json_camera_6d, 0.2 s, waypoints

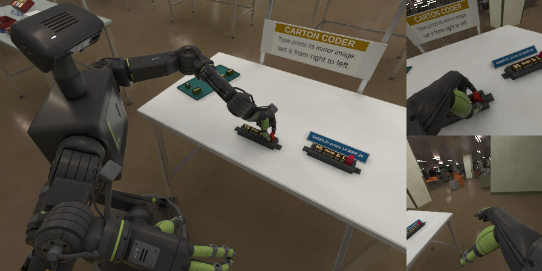R -1 184 442, 60 15 79, 73 29 -61, 96, tips 15 -12 123, 21 106 124, 4 106 125, -13 107 122, -28 104 102. L 256 -3 924, 35 80 48, -58 59 -56, 14, tips 16 -28 124, 15 -68 126, 7 -45 63, -10 -43 56, -22 -42 51. Base. Camera 705, -3 -71 -70
{"right": {"position": [-0.001, 0.184, 0.442], "rotation": [0.323, -0.944, -0.065, 0.734, 0.293, -0.612], "gripper": 0.096, "thumb": [0.015, -0.012, 0.123], "index": [0.021, 0.106, 0.124], "middle": [0.004, 0.106, 0.125], "ring": [-0.013, 0.107, 0.122], "little": [-0.028, 0.104, 0.102]}, "left": {"position": [0.256, -0.003, 0.924], "rotation": [0.733, 0.086, -0.675, -0.584, 0.590, -0.558], "gripper": 0.014, "thumb": [0.016, -0.028, 0.124], "index": [0.015, -0.068, 0.126], "middle": [0.007, -0.045, 0.063], "ring": [-0.010, -0.043, 0.056], "little": [-0.022, -0.042, 0.051]}, "base": [0.000, 0.000, 0.000]}

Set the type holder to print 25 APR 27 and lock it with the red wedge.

{"right": {"position": [0.000, 0.184, 0.442], "rotation": [0.323, -0.944, -0.064, 0.734, 0.293, -0.613], "gripper": 0.096, "thumb": [0.015, -0.012, 0.123], "index": [0.021, 0.106, 0.124], "middle": [0.004, 0.106, 0.125], "ring": [-0.013, 0.107, 0.122], "little": [-0.028, 0.104, 0.102]}, "left": {"position": [0.257, -0.003, 0.925], "rotation": [0.734, 0.088, -0.673, -0.584, 0.587, -0.560], "gripper": 0.029, "thumb": [0.016, -0.015, 0.124], "index": [0.015, -0.077, 0.125], "middle": [0.007, -0.043, 0.075], "ring": [-0.010, -0.040, 0.066], "little": [-0.022, -0.039, 0.059]}, "base": [0.000, 0.000, 0.000]}
